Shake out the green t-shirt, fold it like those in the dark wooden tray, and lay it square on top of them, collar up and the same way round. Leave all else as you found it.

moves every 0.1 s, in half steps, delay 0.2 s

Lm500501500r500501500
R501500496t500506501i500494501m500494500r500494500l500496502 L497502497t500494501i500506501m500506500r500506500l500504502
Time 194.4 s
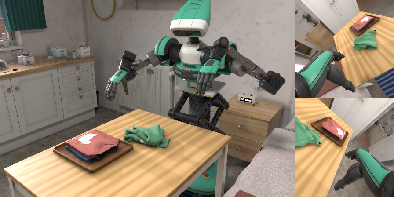C520 R462621590500600501434500425096t515488623i521606624m504606625r487607622l472604602e467614682 L566600547500600500566500575096t515512623i521394624m504394625r488393622l472396602e653600564

R503500491500498500500t500511501i500489501m500488500r500488500l500491504 L490504492t500489501i500511501m500512500r500512500l500509504
R504500482500496500500t500511501i500488501m500488500r500488500 L481508487500498500500t500488501i500512501m500512500r500512500l500508504
R504502476500496500500t500506500i500495500m500495500r500495500 L475512482500496500500t500487500i500512500m500512500r500512500
R507502469500494500500t500505500i500496500m500495500r500495500l501496502 L466518475500496500500t500488500i500511500m500512500r500512500l501505503
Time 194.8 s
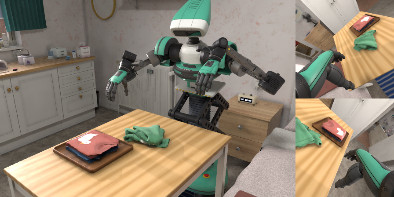C520 R462621588500600501435501424086t515496624i521597626m504598625r488598622l472598605e467614681 L565601546500600500566500575086t515504624i521403626m504402625r488402622l472402605e652600564

R510502461500492500500t500507501i500497500m500498500 L458522468499496502500t500494500i500502500m500502500r500506500l501507503
R511504453500492500500t501521500i500489501m500494500 L452526461499494502500t501479499i500510500m500506500r500505500l500510502
R513504447497492501500t500504500i500499500m500499500 L445530457500492500500t500497500i500503500l499500500
R514504443497490501500t500513499i500493500m500495500 L441532453500492500500t500488499i500508500m500506500l500502500
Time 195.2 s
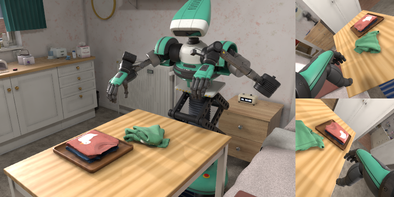C520 R464622581500600501438501421073t515504625i521591626m504592625r488592622l473593608e469613676 L557605540500600500564500577064t515492624i521413626m504412625r488414622l473409609e646602561

R515504442500488500500t499489499i500505499m500501500 L438534454499492502500t499507500i500499500m500502500r500501500l500502500
R515504442500488500500 L439534452499492502500
R515504442498490499500t500489500 L439534452499492502500
R513504441497490501500 L439534452499492502500
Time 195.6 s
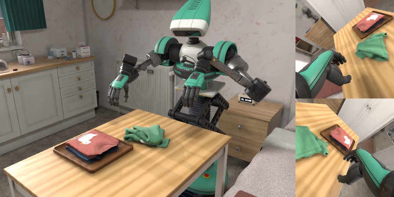C520 R467623570500600501444501417063t515511625i521587626m504589625r488591622l473593608e472612667 L545612531500600501559499581051t515484624i521419626m504418625r488416622l473414609e634607558

R513504441499490502500 L438534454499492502500
R513504445499490502500 L442530455499494502500
R513502454498492499500 L449528460499494502500
R510502461498492499500 L457524467497494501500
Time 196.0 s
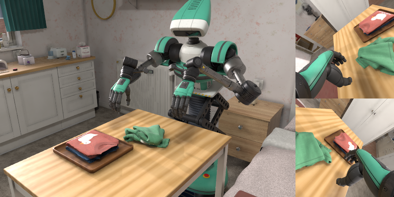C520 R469624557500600501451501413073t515503624i521591625m504591625r488591622l473593608e476609658 L532619521500600501555499584056t515489624i521417626m504418625r488416622l472415609e622609557

R508502467498494499500 L463520472497494501500
R507502475499496502500 L472514477
R507500481499496502500 L480510484
R504498489 L488506491500498500500
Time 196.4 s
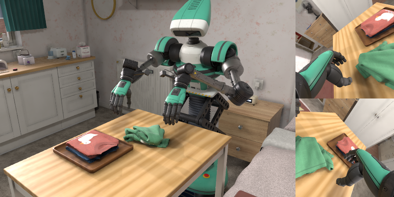C520 R471625549500600500455500411073t515503625i521591625m504591625r488591622l473593608e479606651 L523624514500600500552500586056t515489624i521417626m504418625r488416622l472415609e612610557

hold
hold
hold
hold
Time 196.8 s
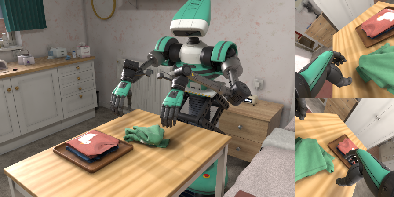C520 R472625547499600500457500410073t515503625i521591625m504591625r488591622l473593608e481605649 L521625513500600500551500586056t515489624i521417626m504418625r488416622l472415609e609610557

R500506500 L501506503500498500500
R501514498 L501514504500496500500
R501524498 L502524507500494500500
R503530499 L501530509499492502500
R505540498 L500540511500488500500
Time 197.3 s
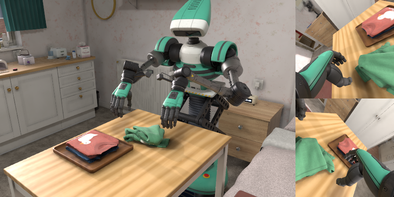C520 R472627547499600500457500410073t515503625i521591625m504591625r488591622l473593608e481606649 L521627513500600500549500587056t515489624i521417626m504418625r488416622l472415609e610611557

R506548496 L500548511500486500500
R506552496 L496552511500484500500
R505552498 L494554511500484500500
R506550496e504514506 L492552510500488500500
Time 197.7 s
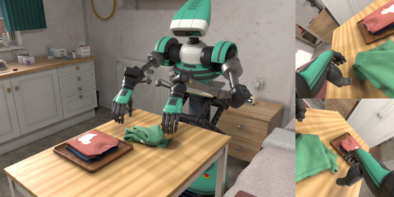C520 R473635546499600500457500410073t515503625i521591625m504591625r488591622l473593608e482609650 L521636515500600500542500591056t515489624i521417626m504418625r488416622l472415609e610614559

R506548496 L493550508500492500500
R506542496 L491544507500494500500
R506536496 L491536507500496500500
R505528498 L494526506500496500500
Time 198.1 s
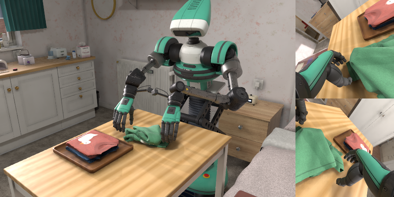C520 R474646545499600500457500410073t515503625i521591625m504591625r488591622l473593608e483613651 L520646517500600500534500594056t515489624i521417626m504418625r488416622l472415609e610619562

R503518499 L496520505
R502508501 L497510503
hold
R500500500 Lm500499500
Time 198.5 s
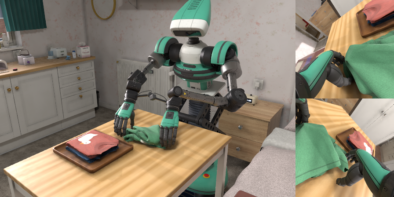C520 R474651545499600500457500410073t515503625i521591625m504591625r488591622l473593608e485615651 L518652518500600500532500595056t515489624i521417626m504418625r488416622l472415609e608621563

R500500500
Rt500502500i500497500m500497500r500497500l500493501 Lt500497500i500502500m500503500r500503500l500503500
R503500499t500505500i500494500m500495500r500495500l500491501 L500500500t500495500i500504500m500505500r500505500l500505500
Rm500495500r500495500l500492501 L500502500i500504500r500505500
R503502499t500504500i500494500m500495500r500495500l500494500 L500504500t500495500i500505500m500505500r500505500l500504500
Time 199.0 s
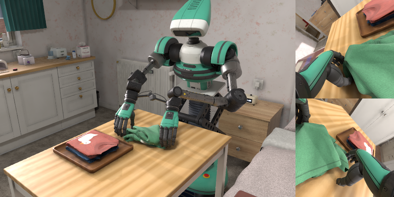C520 R474651545499600500457500410071t515504625i521589625m504590625r488590622l473588609e485615651 L518652518500600500532500595054t515488624i521418626m504418625r488418622l472417609e608621563

Rt500504500i500495500m500495500r500495500l500494500 Lt500496500i500505500m500505500r500505500l500505500
Rt500504500i500495500m500495500r500495500l500495500 Lt500496500i500506500m500505500r500505500
Rt500504500i500495500m500495500r500495500l500494500 Lt500496500i500506500m500505500r500505500l500505500
Rt500504500i500495500m500495500r500495500l500494500 Lt500496500i500506500m500505500r500505500l500505500
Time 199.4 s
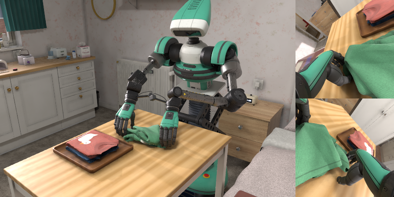C520 R475652544499600500457500410058t515509625i521582625m504583625r488583622l473579609e485615651 L518652518500600499532501595043t515482624i521423626m504425625r488424622l472423609e608621563

Rt500504500i500495500m500495500r500495500l500494500 Lt500496500i500506500m500504500r500505500l500505500
Rt500504500i500495500m500495500r500495500l500495500 L502504501t500496500i500506499m500504500r500505500l500505500
Rt500504500i500495500m500495500r500495500l500495500 Lt500496500i500507499m500504500r500505500l500505500
Rt500505500i500495500m500495500r500495500l500495500 Lt500496500i500506500m500504501r500505500l500505500
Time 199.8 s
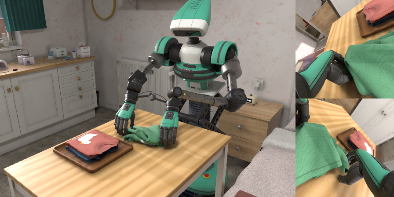C520 R475652544499600500457500410048t515514625i521576625m504577625r488577622l473572609e485615651 L518652518499600499532501595033t515478624i521430626m504430625r488430622l472429609e608621563

Rt500505500i500495500m500495500r500495500l500495500 Lt500496500m500504500r500505500l500505500
Rt500505500i500495500m500495500r500495500l500495500 Lt500495500i500504500m500504500r500505500l500505500
Rt500505500i500495500m500495500r500495500l500495500 Lt500495500i500506500m500505500r500505500l500506500
R501500498t500505500i500495500m500495500r500495500l500496500 Lt500495500i500506500r500505500l500506500
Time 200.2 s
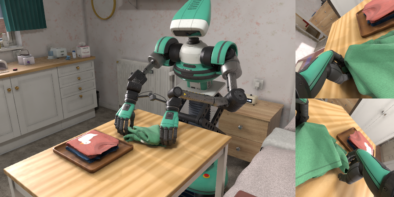C520 R475652544499600500457500410036t515519625i521570625m504571625r488571622l473566609e485615651 L518652518499600499532501595023t515473624i521436626m504435625r488436622l472435609e608621563

Rt500505500i500495500m500495500r500495500l500496500 Lt500495500i500506500m500504501r500505500l500506500
Rt500506500i500495500m500495500r500495500l500496500 Lt500495500i500506500m500504501r500505500l500506500
Rt500506500i500495500m500495500r500495500l500496500 Lt500495500i500506500m500505500r500505500l501506500
Rt500506500i500495500m500495500r500495500l500495500 Lt500495500i500507500m500505500r500505500l501506500
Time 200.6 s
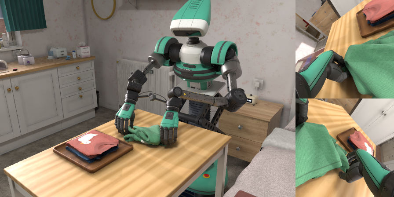C520 R475652544499600500457500410024t515525625i521564625m504564625r488565622l473561609e485615651 L518652518499600499532501595011t515468625i521442626m504441625r488442622l472442609e608621563

Rt500506500i500495500m500495500r500495500l500495500 Lt500495500i500507499m500505500r500505500l500506500
Rt500506500i500495500m500495500r500495500l500495500 Lt500494500i500508498m500505500r500506500
Rt500506500i500495500m500495500r500495500l500495500 Lt500493499m500505500r500505500
Rt500506500i500494500m500494500r500495500l500495500 Lt500496499i500504499m500505500
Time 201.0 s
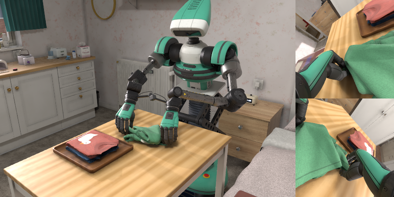C520 R475652544499600500457500410011t515532625i521558626m504558626r488559622l472555609e485615651 L518652518499600499532501595002t515465625i521447626m504446625r488449622l472450610e608621563

Rt500506500i500494500m500494500r500495500 Lt500494498
Rt500506499i500494499m500494499r500494500 Lt501478492i498511495m500504497
Rt500507499i500494498m500494499r500494500 Lt504462483i497519491m500507495
Ri500496499m500499499 Lt506452473i497526487m501511493
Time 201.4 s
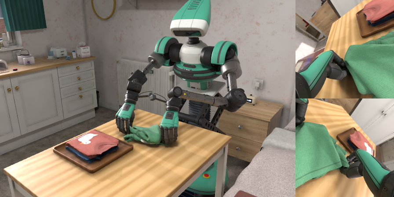C520 R475652544499600500457500410000t515538625i521553626m504552626r488552622l472550609e485615651 L518652518500600499532501595001t515465626i522449626m504450626r488453622l472451609e608621563

Rt501520493i499489496m500495497
Rt504535483i497480491m501490494 Lt506456474
Rt506545473i497473486m501486492 L500504500
Li496527486
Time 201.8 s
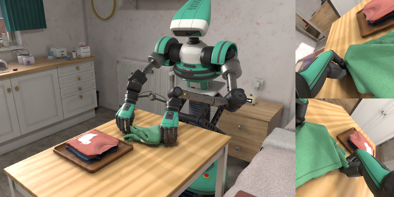C520 R475652544499600500457500410000t516539625i522552626m504551626r488547622l472549609e485615651 L518652518500600500532500595000t515461625i522448626m506449625r488453622l472451609e608621563

Rm500490494
Rt506541475
hold
hold
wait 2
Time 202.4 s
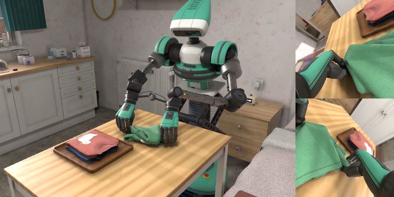C520 R475652544499600500457500410000t516542624i521552626m506548624r488547622l472549609e485615651 L518652518500600500532500595000t515461625i522448626m506449625r488453622l472451609e608621563

hold
R499494502 L502500501e504494495
R499490502 L503494499
R499482502 L503486499500502500500
R499478504 L504478499t506456474
R500470506 L507470498500502500500
R500466506 L507466498500504500500
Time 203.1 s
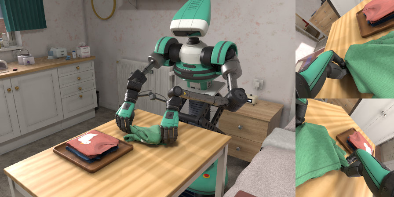C520 R475650545499600500457500410000t516542624i521552626m506548624r488547622l472549609e485615651 L518651518500600500533500594000t515461625i522448626m506449625r488453622l472451609e609620563

R501460509 L507460498500506500500
R500458511501502498500 L507456498500508500500
R502454513501504498500 L509454499500510500500
R502454513500506500500 L508454501500514500500
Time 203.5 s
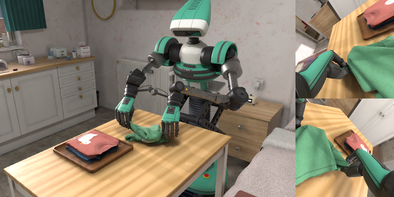C520 R475643546499600500457500410000t516542624i521552626m506548624r488547622l472549609e483613651 L520644518500600500535500594000t515461625i522448626m506449625r488453622l472451609e610618561

R503454514 L510454502500516500500
R505456517500504500500 L511454500500516500500
R507456517500504500500 L510454502500516500500
R506458519500506500500 L508454501500514500500
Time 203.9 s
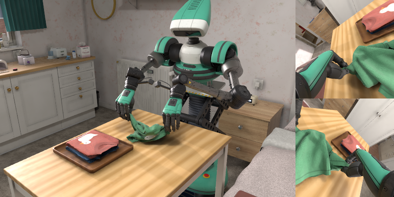C520 R475634548500600500454500411000t516542624i521552626m506548624r488547622l472549609e482611651 L521635517500600500543500590000t515461625i522448626m506449625r488453622l472451609e611615559

R506460519e488486504 L508458501500514500500
R507466517500504500500e488486504 L508464503500512500500
R508472513 L508470503500510500500
R506478513501504498500 L506474502500508500500
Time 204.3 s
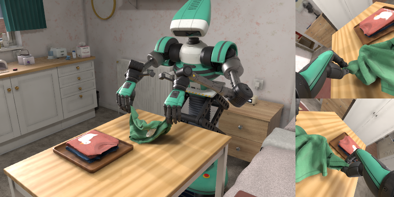C520 R476625552500600500451499413000t516542624i521552626m506548624r488547622l472549609e480609652 L523626517500600500553500585000t515461625i522448626m506449625r488453622l472451609e613612558

R503482510 L504482499500506500500
R502488507 L504486501500504500500
R501492504
L500496500
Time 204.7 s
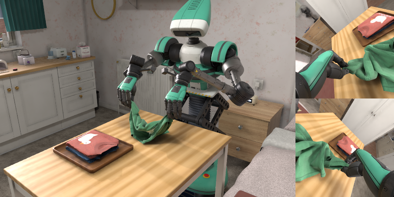C520 R477621555500600500449500414000t516542624i521552626m506548624r488547622l472549609e478608653 L524621518500600500558501582000t515461625i522449626m506449625r488453622l472451609e614610557

hold
hold
hold
hold
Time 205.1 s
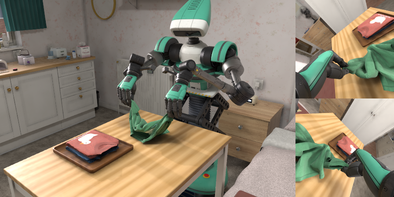C520 R477620555500600500449500414000t516542624i521552626m506548624r488547622l472549609e478607653 L525620518500600500558501581000t515460625i522449626m506449626r488453622l472451609e614610557

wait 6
R501494503499500502500 L502494501
R501486504 L504486501499502502500
R501478509497502503500 L508476503497502503500
R500470511495502502500 L509470503495504502500e513488494
R502464513492502504500 L511464506494504504500e515486495
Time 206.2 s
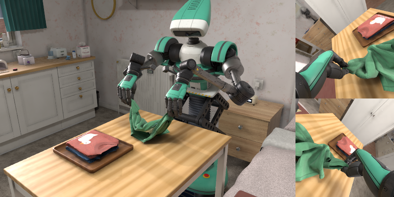C520 R477618556499600500449499414000t516542624i521552626m506548624r488547622l472549609e478607653 L525618518499600499559501581000t515460625i522449626m506449626r488453622l472451609e614610557

R503456516492502505500 L511456504494504506500
R502448518492502505500 L513448505493506508500
R501442520492504505500 L515442505491506507500
R503438522491504507500 L518438504491506507500
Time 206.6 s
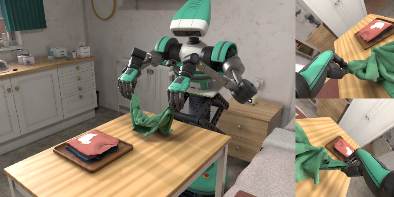C520 R478610558496600494448493415000t516542624i521552626m506548624r488547622l472549609e476606654 L527610518495600495561507579000t515460625i522449626m506449626r488453622l472451609e616607556

R503438522489502507500 L518440504491506507500
R503440522489502507500 L517440506491506507500
R501438522491504507500t506541475 L517440506491506507500
R503438520491504507500 L517438506491506507500
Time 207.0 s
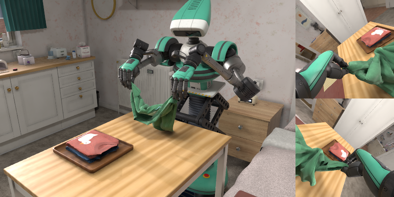C520 R478598562491599487447484417000t515542624i521552626m506548624r488547622l472549609e474603655 L530598519489599489564515575000t514460625i522449626m506448626r488453622l472451609e619604555

R503440520490502505500 L517440506491506507500
R503440522490502505500 L518440504491506507500
R501440522491504507500 L516440504491506507500
R501446520491504507500e490474503 L515444505493506508500
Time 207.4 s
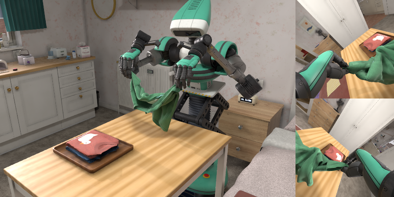C520 R478585566487597480446476420000t515542624i521552626m506548624r488547622l472549609e473599656 L533586520484597483566524571000t514460625i522449626m506448626r488453622l472451609e621601554

R503452516492502505500 L513452505493504508500
R502460513494502504500 L511460504494504506500
R502466511495502502500 L508468503494504504500
R501474509 L506476502
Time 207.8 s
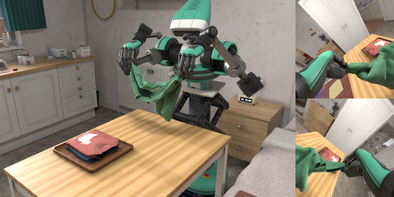C520 R478575570482595475445469422000t515542624i521552626m506548624r488547622l472549609e471595656 L536575520478595478567531568000t514460625i522449626m506448626r488453622l472451609e622598553

R500482506497500501500 L506482502497502501500
R501490504 L504490501
hold
hold
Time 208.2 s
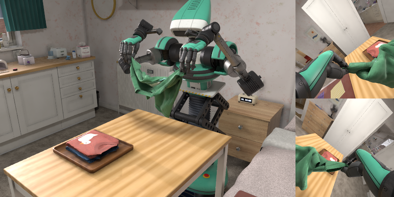C520 R478570571480594473445466424000t515542624i521552626m506548624r488547622l472549609e471592656 L537570521476594476568534565000t514460625i522449626m506448626r488453622l472451609e622596553

hold
R500500500
hold
hold
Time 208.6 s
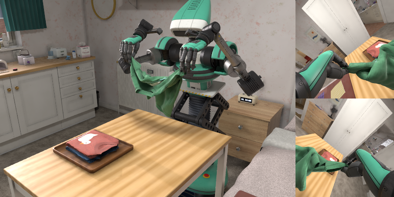C520 R478570571480594473445466424000t515542624i521552626m506548624r488547622l472549609e471592656 L537570521476594476568534565000t514460625i522449626m506448626r488453622l472451609e622596553

hold
hold
R502486505495500502500 L505486504497500503500e509494499
R504470512492498505500 L511470506495502507500e513490500
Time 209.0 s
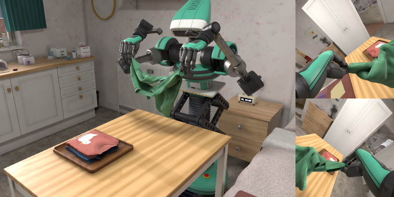C520 R478570571480594473445466424000t515542624i521552626m506548624r488547622l472549609e471592656 L537570521476594476568534565000t514460625i522449626m506448626r488453622l472451609e622596553

R507452522488498509500 L519452511492502510500
R509438527486496510500 L525440513489504513500
R511434529486496510500 L529436515486504514500
R509434529486496510500 L527434514486504514500
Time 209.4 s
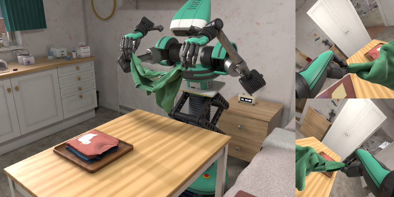C520 R479563574477591467447459425000t515542624i521552626m506548624r488547622l472549609e470591657 L539563522471592473566540563000t514460625i522449626m506448626r488453622l472451609e624595553

R509434529486498510500 L525434513487502512500
R509436527486498510500 L525436513489504513500
R509448522487498508500 L521446512490504511500
R500452511489498507500 L512452502493502508500
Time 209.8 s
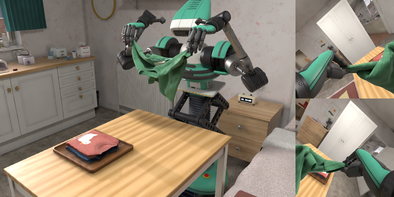C520 R481549579471586457453448429000t515542624i521552626m506548624r488547622l472549609e469586658 L544549524462585465563552557000t514460625i522449626m506448626r488453622l472451609e626592552

R474422473 L479422469
R442380436 L445382433
R432368422 L431368422
R455412448 L453412449499500502500
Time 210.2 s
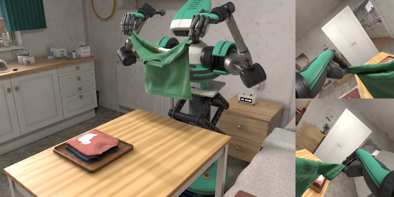C520 R478535578469582452455443431000t515542624i521552626m506548624r488547622l472549609e469580657 L544535521457582462562557554000t513460625i522449626m506448626r488453622l472451609e623587551

R488474487 L487472489
R528550534e474548520 L529552532
R557610565e456592539 L559610566
R568634576 L568634578
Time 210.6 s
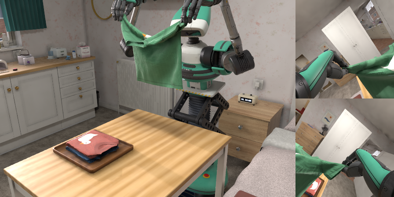C520 R471522570469582452455443431000t515542624i521552626m506548624r488547622l472549609e475565651 L536521513457582463562557554000t513460625i522449626m506448626r488453622l472451609e609571552

R547590553 L546588555499500497500
R515526518 L514526520
R472446471 L473446469503500499500
R442390432 L442390432
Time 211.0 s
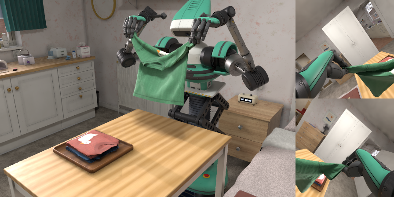C520 R482542582468581451456441432000t515542624i521552626m506548624r488547622l472549609e468583659 L547542525456581461561559553000t513460625i522449626m506448626r488453622l472451609e626590552

R433368420 L431370422502502501500
R455412448 L455412449500502500500
R490472488 L488472487
R528550534 L531550532497498501500
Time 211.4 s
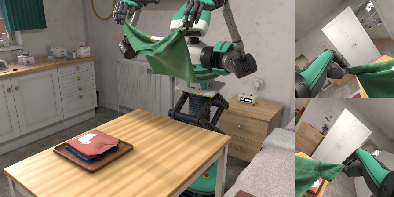C520 R471522569469583453455444431000t515542624i521552626m506548624r488547622l472549609e473568653 L536522513457582463562557554000t513460625i522449626m506448626r488453622l472451609e612574551

R556608567 L559610566
R568632578e460606545 L568634578
R547588553 L546588555
R521536525 L518534526501500498500
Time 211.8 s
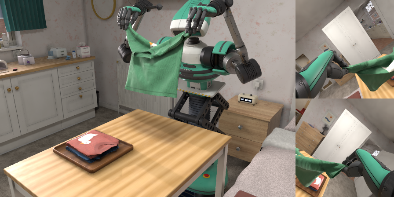C520 R478535577468581451455442432000t515542624i521552626m506548624r488547622l472549609e471575654 L543535521456581462561558554000t513460625i522449626m506448626r488453622l472451609e617581551

R502506505503498499500
hold
hold
hold
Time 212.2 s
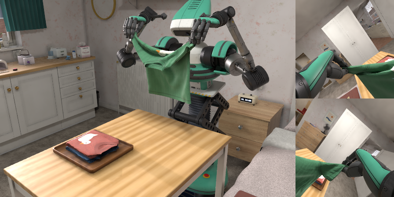C520 R482543582469582451456442431000t515542624i521552626m506548624r488547622l472549609e468583659 L547542526456582462561558554000t513460625i522450626m506448626r488453622l472451609e627590552

hold
hold
hold
hold
